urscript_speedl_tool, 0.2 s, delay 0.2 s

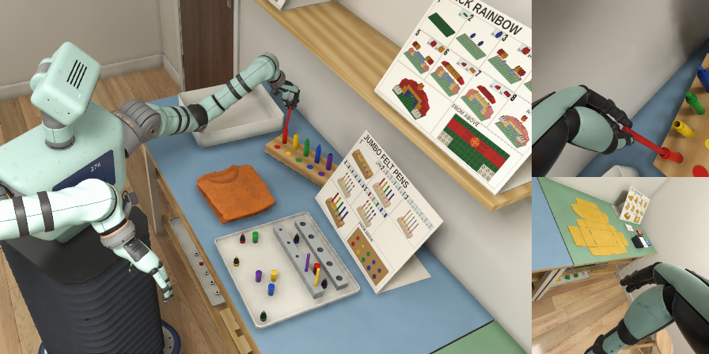R -189 877 640, 0 100 0, 81 0 -58, 81, tips 13 -10 103, 18 89 104, 3 90 105. L 134 1079 1557, 0 100 0, -90 0 -43, 0, tips 11 -34 104, 19 -50 105, 3 -42 102. Base. Camera 2064, 3 67 74, 100 -5 0

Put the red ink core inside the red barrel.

speedl(in_tool([0.000, 0.000, 0.000, 0.00, 0.00, 0.00]), a=5) # right
rq_move(0) # right
set_thumb([0.000, 0.000, 0.000]) # right
set_index([0.000, 0.000, 0.000]) # right
set_middle([0.000, 0.000, 0.000]) # right
speedl(in_tool([-0.003, 0.003, 0.035, 0.00, 0.00, 0.00]), a=5) # left
rq_move(255) # left
set_thumb([0.000, 0.000, 0.000]) # left
set_index([0.000, 0.000, 0.000]) # left
set_middle([0.000, 0.000, 0.000]) # left
set_base([0.000, 0.000, 0.00])
